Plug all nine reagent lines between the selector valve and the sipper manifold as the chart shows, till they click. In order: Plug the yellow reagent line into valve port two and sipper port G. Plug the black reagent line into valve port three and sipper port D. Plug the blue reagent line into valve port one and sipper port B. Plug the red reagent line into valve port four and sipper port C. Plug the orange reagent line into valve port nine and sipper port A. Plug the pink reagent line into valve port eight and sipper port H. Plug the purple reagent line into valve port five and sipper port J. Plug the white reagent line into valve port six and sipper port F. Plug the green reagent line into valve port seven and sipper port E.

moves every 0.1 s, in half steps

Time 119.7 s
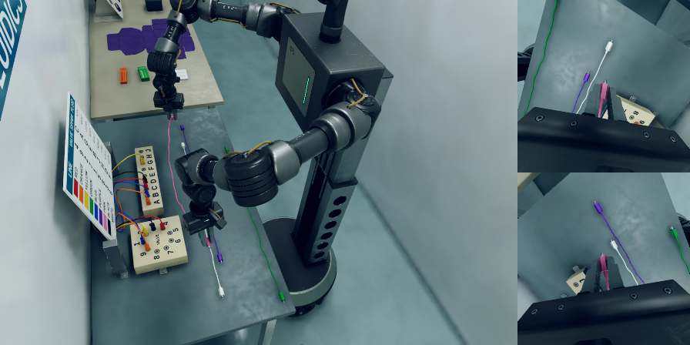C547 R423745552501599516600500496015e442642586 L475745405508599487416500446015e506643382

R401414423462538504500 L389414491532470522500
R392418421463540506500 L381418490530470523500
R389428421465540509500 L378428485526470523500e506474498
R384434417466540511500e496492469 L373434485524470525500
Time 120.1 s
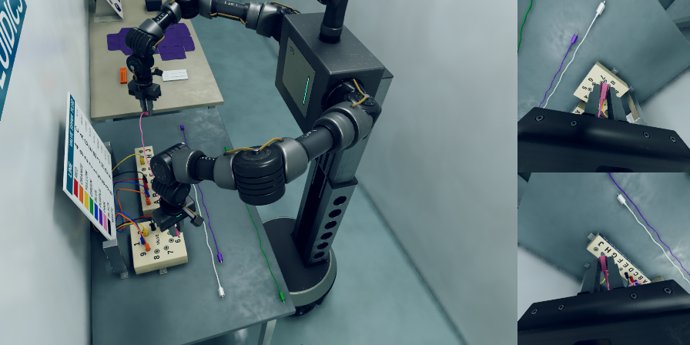C547 R403729537498600492595500469015e442637586 L452729403494600506428500430015e510637378

R384448417466542514500e494502463 L374446487524468527500
R387462417464542518500e494514470 L375460494524466532500
R410492429463542523500 L390492510525468536500
R435520441462538526500 L413520529526470541500
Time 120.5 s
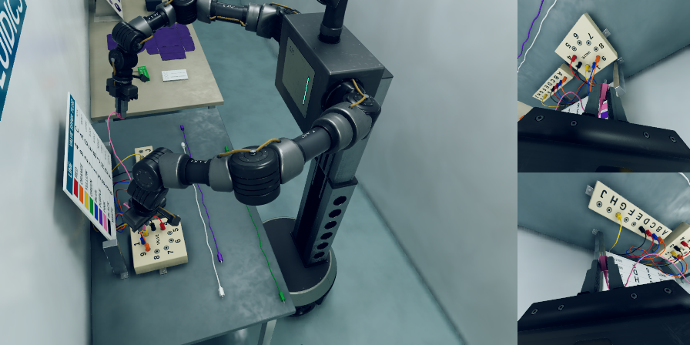C547 R383724522482594471583500445015e441639580 L429724402471594519445500417015e508638380

R474560462460532530500 L449560545527476542500
R509590482461524532500 L482590551525482543500
R544614504467514530500e532608602 L515614543521490537500
R561620514473506524500e536604584 L534620528517494532500e563612469
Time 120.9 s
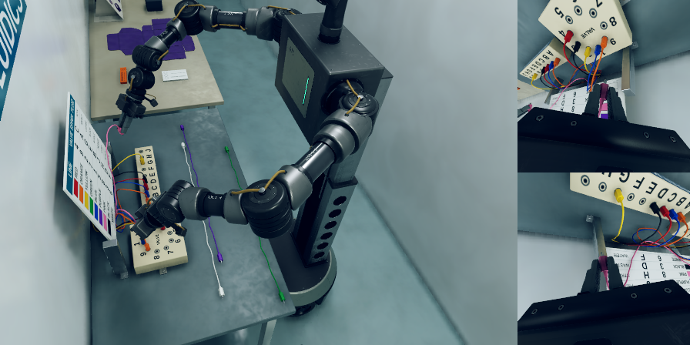C547 R385741519460580455575500433015e444657595 L426741411446580528454500411015e516658373

R563618517479500519500e540600565 L540618516514498527500
R552606515481500515500e538590544 L536608509511500524500
R539592514486498515500e534580528 L529592507509500520500
R528576512486500512500e527566515 L521576505509500516500
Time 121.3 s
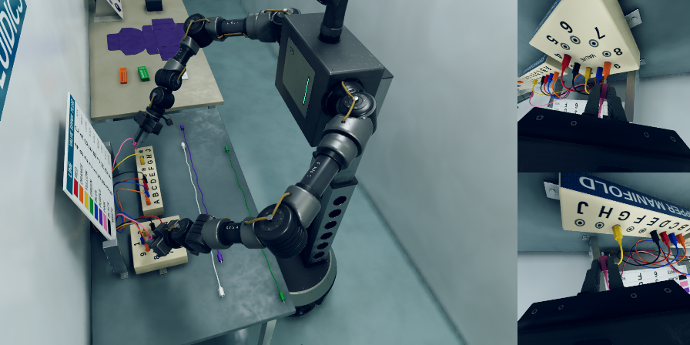C547 R394760521453570446575500434015e451674604 L431760412435569533455500411015e525675371

R518556509490500510500 L515556504506500513500
R513540505493500507500 L509542503504500509500
R508524502496500505500 L506524501
R506516501 L504516502502500503500
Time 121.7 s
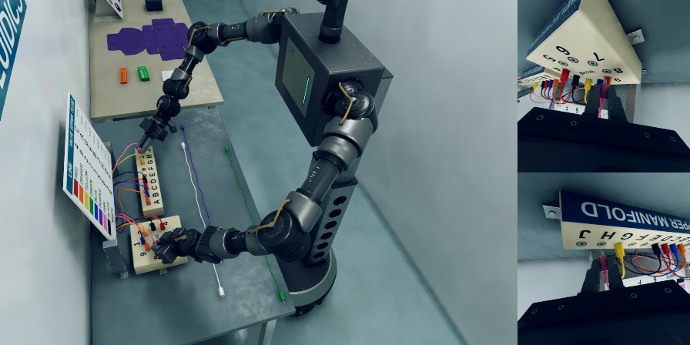C547 R396768522450565443575500434015e454682605 L433767412432564534455499411015e528683373

R503508501498500501500 L503508501
hold
hold
hold
R503506501 L500506500
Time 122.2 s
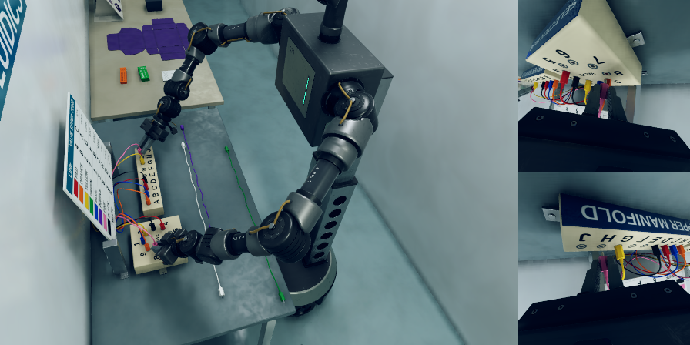C547 R396768522450565443575500434015e454683605 L433768413431564535455500411015e528685373

R503512501 L500512500
R503516501 L501516502
R501516502 L501516502
R500518500 L500518500
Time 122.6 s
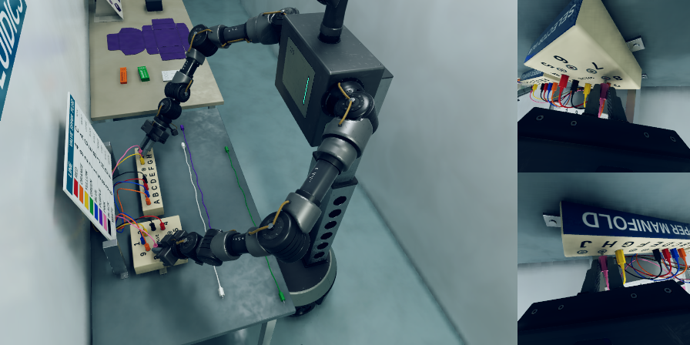C547 R396771522450565443575500434015e455684604 L433771413431564535455500411015e528686374

R501522502 L500522500
R501528502 L500526500499500498500
R500532500 L500532500
R500536500 L500534500
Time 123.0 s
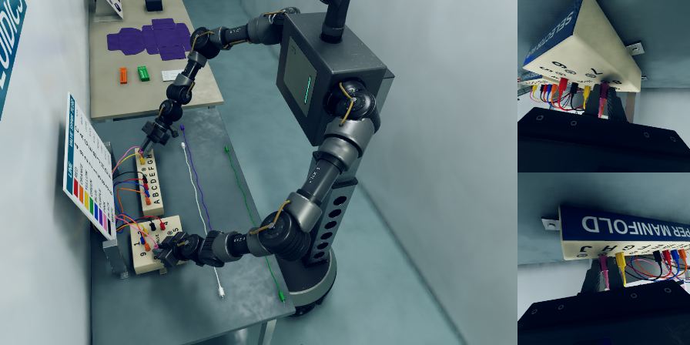C547 R396772522448563442575500433015e456687603 L433772413430562535455499411015e528688375

R500538500 L500536500
L500530500
L500526500
R499518503 L500518500
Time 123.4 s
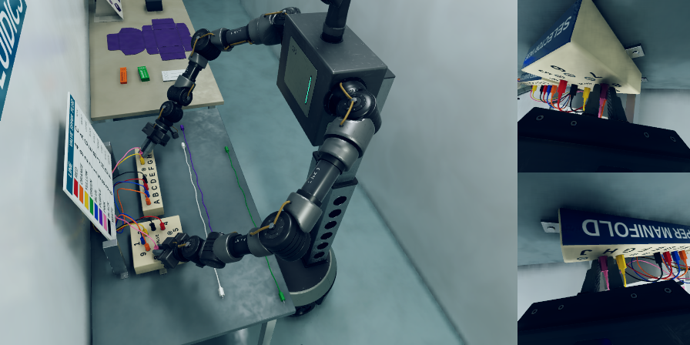C547 R396773522448562442575500433015e456688602 L433773413430562535455499411015e528690376

R501508502 L500506500
R501500502e492484503 L500500500
R501496502e491484501 L500494500
R501494502
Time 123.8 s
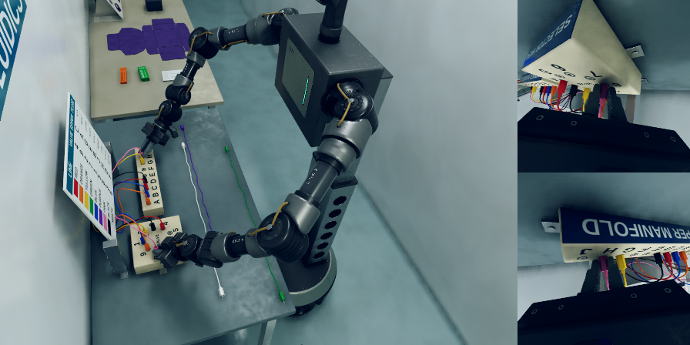C547 R396773522449564443575500434015e455686603 L433773413432564535454500411015e528688375

hold
hold
R501498502 L502498499
R501500502500500500510 L502500499501500502510
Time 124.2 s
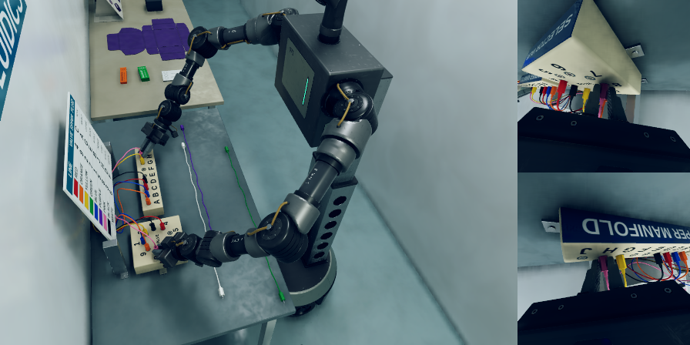C547 R396773522450565443575499434015e455686603 L433773413432565535454500411015e528688375

R501502502500500500509 L500500500501500502509
hold
R501502502
R501498502 L503500501499500498500
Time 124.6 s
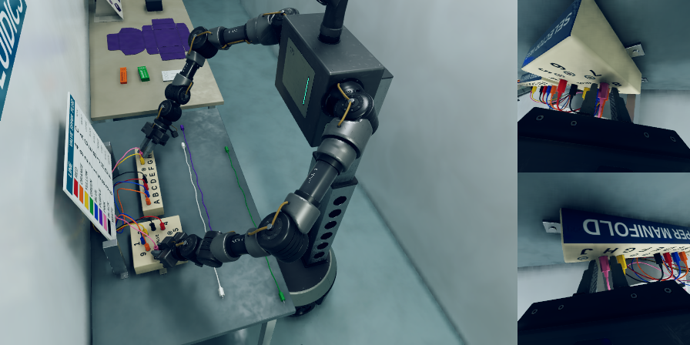C547 R396773522450565443575499434024e455686603 L433773413432564535454500411024e528688375

R506482505502502499500 L509484496498500497500
R512460511507502495500 L516460491495498493500e505458475
R523430526514498488500 L530430484491500484500
R532412539521494481500 L543412485487504475500
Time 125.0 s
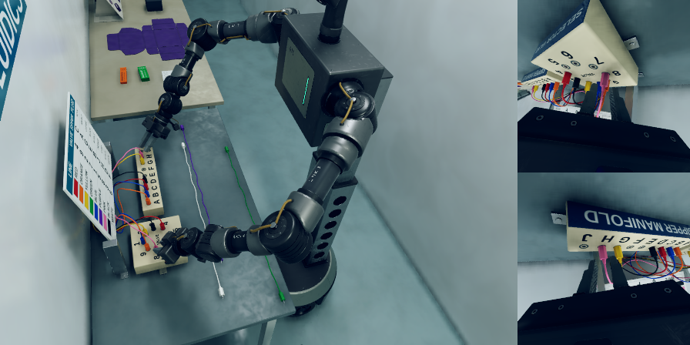C547 R399764526453570447575500434024e454679607 L437764411436570532455500411024e529681371

R535410554531486474500 L551410486481512465500
R533422562538476471500e479386515 L555422496476518458500
R528442566542468469500 L552442501474524455500
R524462566543466470500 L548462506471526454500e434416528
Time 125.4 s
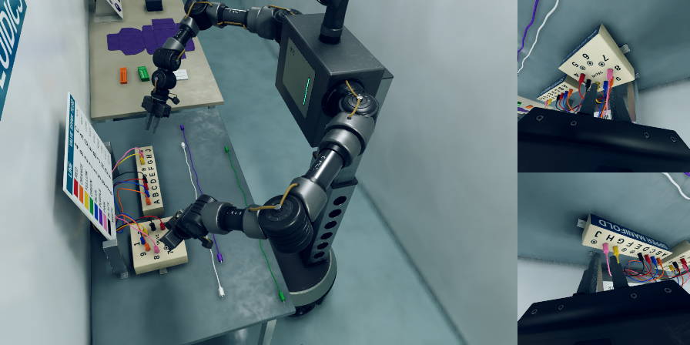C547 R405750537474588460585501447024e451659612 L447750410460588526444500417024e526662367

R524478563544464472500 L546478507470526457500e425428542
R524490563545464477500 L546486510469526458500e424444552
R527498564547462480500 L547498511467528462500e429458559
R527506564546462483500 L548506513465528463500
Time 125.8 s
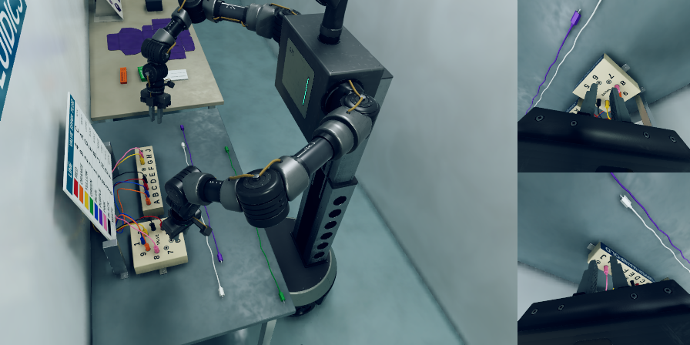C547 R410749550494599484595501469024e446649604 L456748412487599511430499428024e513651375

R527516564549462486500 L550518512465528466500
R528526566548464489500 L551526511462528466500
R530538569550464492500 L553538510461528468500
R533548572550462495500e486534444 L556548510460528470500
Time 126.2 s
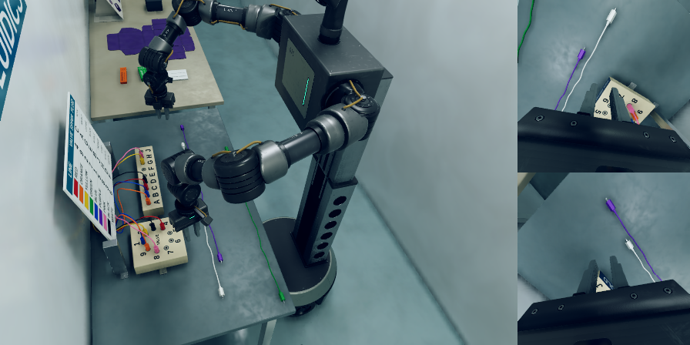C547 R415754562501599515600501493024e443647593 L466754414509599487418500442024e500650389

R536560573549462498500 L559560508459526472500
R538568573549462500500 L561568507459526475500
R537574574548464506500e499576452 L559572505458526478500
R536572570545466508500e506584462 L556572503460524481500
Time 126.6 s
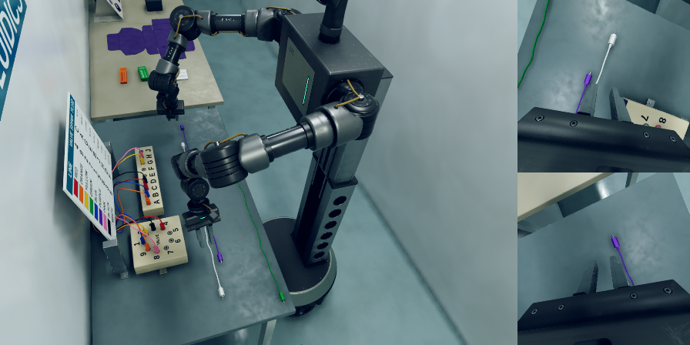C547 R422767577492589544598500517024e442658584 L477767415520589459409501457024e490660407

R532566561537472508500e509578467 L550566502465520485500
R527556550531478506500e508564463 L543556502472518490500
R519542535522484507500 L532540500478514493500
R514530524516488506500 L522530500485508496500
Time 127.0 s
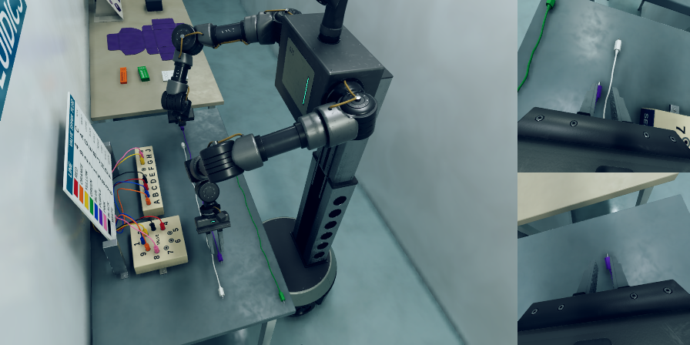C547 R426777586481579558595500531024e443671577 L485777415520579442405500468024e487674422

R509518516509492503500 L513518498491504497500
R507512510506496501500 L508512502494504499500
L506506501497502499500
hold
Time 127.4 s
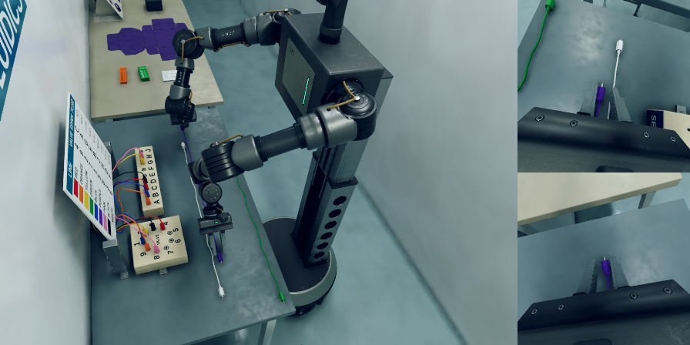C547 R427779587478577560594500534024e444674576 L486779415520576439405500469024e488678426

hold
L500500500
hold
R499510498 L500510500500498500500
R498526497501504502500 L502528499500496500500
R499538496e513540491 L502540499
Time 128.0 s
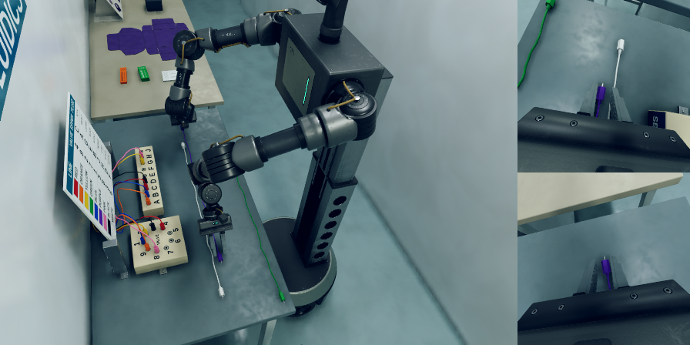C547 R427781587479577561594500533024e445676575 L486781415521576439405500468024e488680427

R501536497e515540497 L502538499500498500500
R501526502e511528502 L500526500
R501512502500500500500e506512501
hold
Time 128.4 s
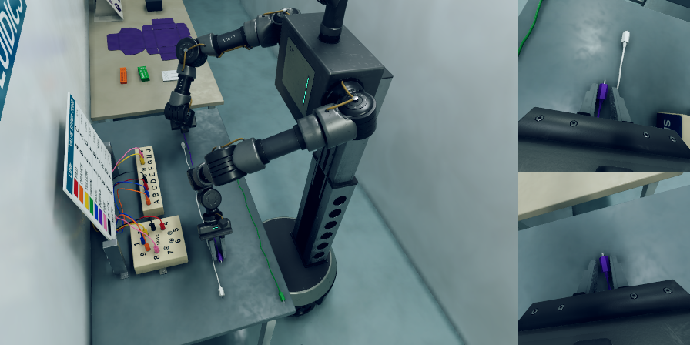C547 R427787587479576561595500532024e447682574 L486787415521576439406500467024e490684429

hold
R500500500500500500477 L502500499500500500477
hold
L500500500
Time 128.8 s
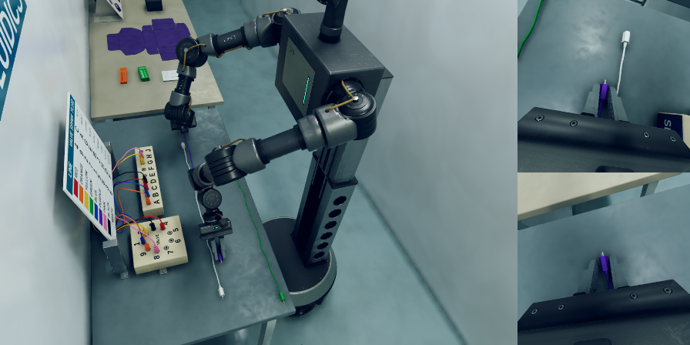C547 R427787587479576561595500532017e447682575 L486787415521576439406500467015e490684429

hold
hold
hold
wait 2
R499482491493502497500 L496482501507498503500
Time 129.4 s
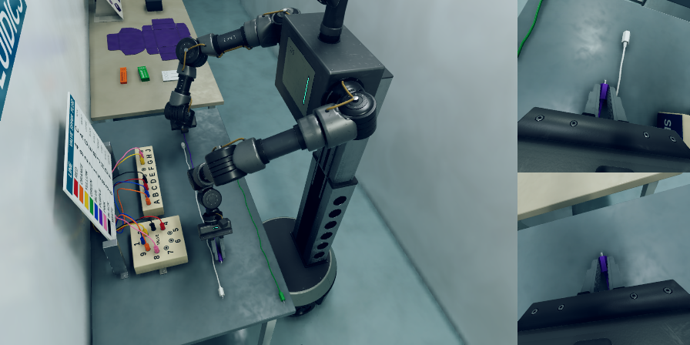C547 R427787587479576561595500532015e447682575 L486787415521576439406500467015e490684430

R494460480487506495500 L488460501515496504500
R485426464475510493500 L478426500526492509500
R479402449467516491500 L471402500532488512500e498386395
R470382436460520491500 L460382498537484516500e511370383
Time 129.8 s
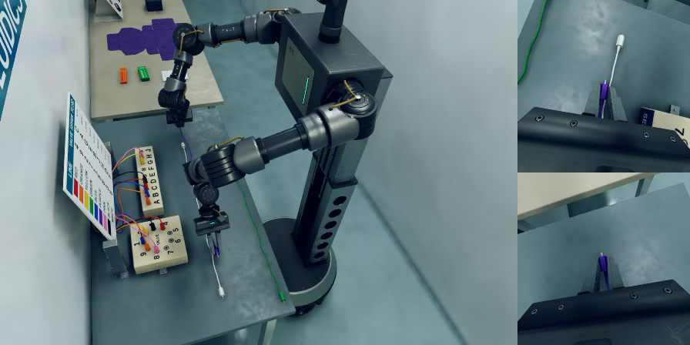C547 R425775581486585551597500526015e444669583 L482775415519585451407500463015e488670415

R461380430455526492500 L451378500541480518500e529376383
R451382425454530493500 L438380499542478519500e542388391
R441388422455534495500 L430388497540476519500
R431392414457536498500e497426507 L422394493538474520500
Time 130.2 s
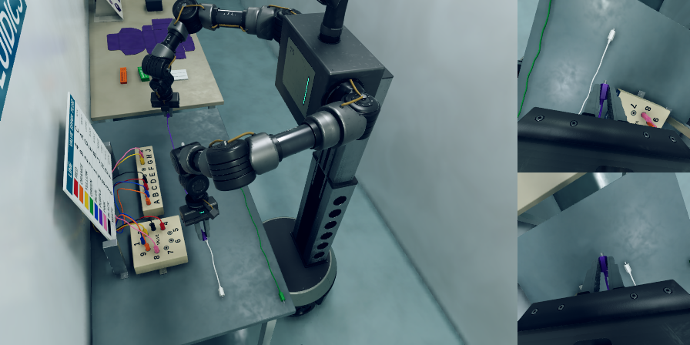C547 R416752567497597526600501507015e443652592 L472752415512597478413500451015e495648395

R423398412458540500500e496430491 L417400489535470522500
R416406407459542504500 L413406482533468523500
R413412405460542506500 L412414478531468524500
R409424403462544509500 L410424475530468526500
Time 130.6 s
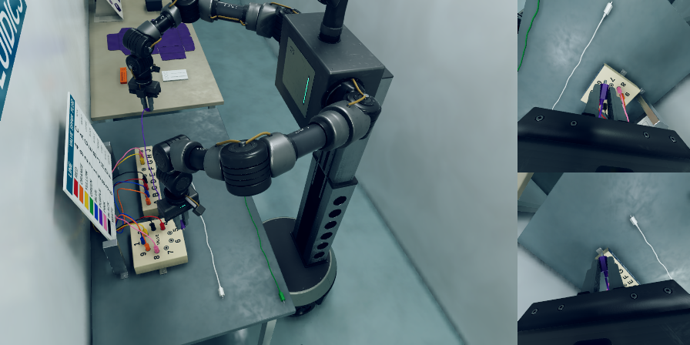C547 R401734549500600499598500479015e442642589 L455734412499600501425500434015e504638384

R407432404463544513500 L408432476527468528500
R410452409464546515500 L409450488526468531500
R418472420465544519500 L410470506525468533500
R435504438463542523500 L415502542525470536500
